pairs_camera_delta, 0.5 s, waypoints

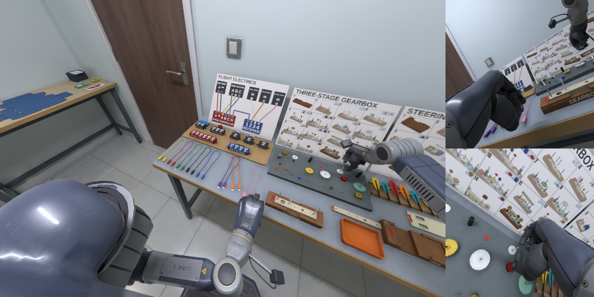R 521 72 634, 1 69 72, 44 -65 62, 5, tips 17 32 106, 18 61 108, 6 44 74, -10 40 66, -22 39 59. L 130 193 520, 39 0 92, -19 98 9, 0, tips 21 -44 80, 18 -48 125, 6 -43 74, -10 -40 66, -22 -38 60. Base. Camera 573, 0 -71 -70

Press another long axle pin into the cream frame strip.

R: position x=+23 y=-3 z=+15 rotation rx=+0.3 ry=+0.2 rz=-0.1 grip=-1 thumb thumb_x=+1 thumb_y=+0 thumb_z=+0 index index_x=+0 index_y=+0 index_z=+0 middle middle_x=+0 middle_y=+0 middle_z=+0 ring ring_x=+0 ring_y=+0 ring_z=+0 little little_x=+0 little_y=+0 little_z=+0 | L: position x=+0 y=+0 z=+0 thumb thumb_x=+1 thumb_y=-1 thumb_z=+1 index index_x=-1 index_y=-1 index_z=+1 middle middle_x=+0 middle_y=+0 middle_z=+1 ring ring_x=+0 ring_y=+0 ring_z=+0 little little_x=+0 little_y=+0 little_z=+1 | base forward=+0 left=+0 turn_left=+0.0
